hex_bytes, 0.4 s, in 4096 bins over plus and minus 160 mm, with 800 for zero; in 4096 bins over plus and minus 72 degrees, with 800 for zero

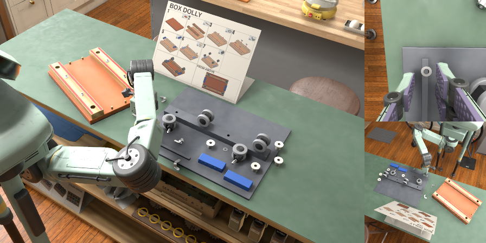R -107 952 952, 0 100 0, 53 0 85, 26. Base. Camera 1894, 2 69 72, 100 -2 0

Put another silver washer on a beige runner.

8047FD85F7FC7FF804C88800800800
